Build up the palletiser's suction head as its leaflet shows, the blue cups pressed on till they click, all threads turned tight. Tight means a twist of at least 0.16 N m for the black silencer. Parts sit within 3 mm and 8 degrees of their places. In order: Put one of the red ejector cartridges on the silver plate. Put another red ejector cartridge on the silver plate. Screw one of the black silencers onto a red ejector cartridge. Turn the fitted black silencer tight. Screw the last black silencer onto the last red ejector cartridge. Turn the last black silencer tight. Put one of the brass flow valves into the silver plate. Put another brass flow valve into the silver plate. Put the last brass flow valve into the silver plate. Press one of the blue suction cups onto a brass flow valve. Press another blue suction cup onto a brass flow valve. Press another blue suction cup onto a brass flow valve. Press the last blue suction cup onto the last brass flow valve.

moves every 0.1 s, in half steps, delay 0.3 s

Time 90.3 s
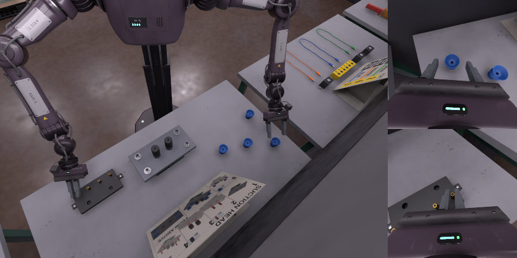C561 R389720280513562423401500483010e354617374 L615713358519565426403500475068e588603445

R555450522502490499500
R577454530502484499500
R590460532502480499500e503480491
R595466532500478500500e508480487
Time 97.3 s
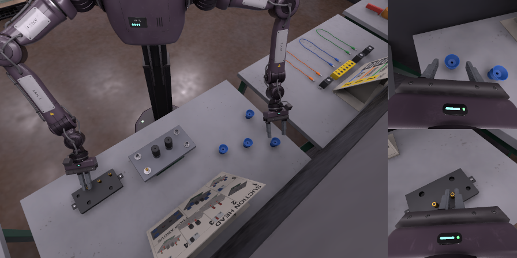C561 R399721288518563425403500477010e353617376 L615713358519565426403500475068e588602445

R499480503
R501458502
R509434503500498500500
R523418505500494500500
R547418510500490500500
R571428513500490500500
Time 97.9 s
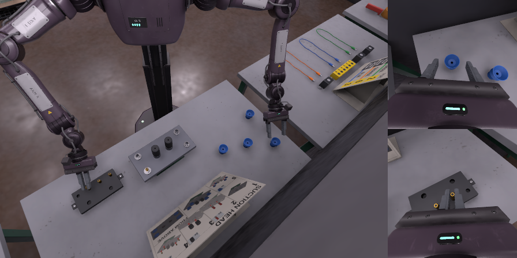C561 R399716288518563424403500477010e351615377 L615713358519565426403500475068e588602445

R591446515503490501500e516484478
R601460514502488499500e529488465
R604474517500488500500
R605482521500488500500
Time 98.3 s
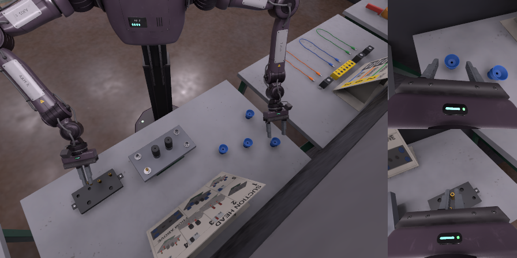C561 R409700290522563426404500472010e346607379 L615713358519565426403500475068e588603445

R607484526500488500500
R603484532500488500500
R600484537502488499500
R600484541502488499500e552506466
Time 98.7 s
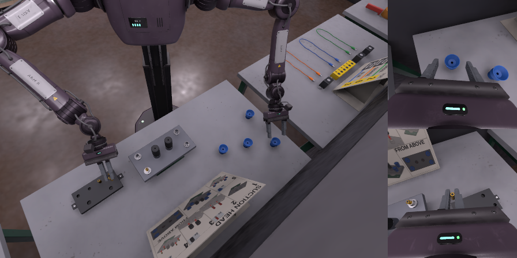C561 R433693293528564428407500463010e353606372 L615713358519565426403500475068e588603446

R596486549500490500500e553506468
R593484554499490498500e554508472
R591484561499488498500
R587484567500488500500
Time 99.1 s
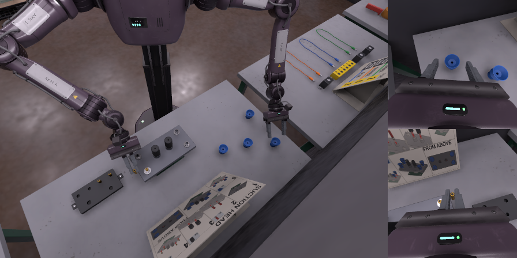C561 R456690301535565432411500455010e363608365 L615713358519565426403500475068e588602446

R582486572500488500500
R580488573500488500500
R581494575499488498500
R579502575499490498500
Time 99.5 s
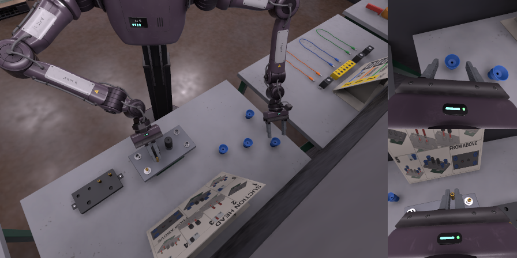C561 R476687314540564435415500447010e374610360 L615713358519565426403500475068e588602445

R571522570498490501500
R561538558497490499500
R536544534499492498500
R511538513
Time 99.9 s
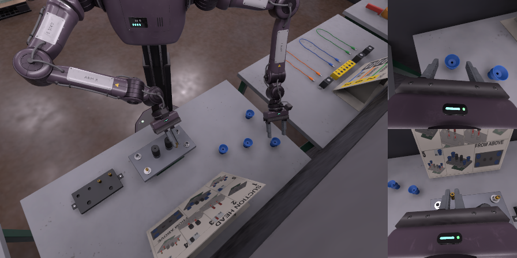C561 R495686330546564438420500440010e387615357 L615713358519565426403500475068e588602446

R497522505
hold
hold
hold
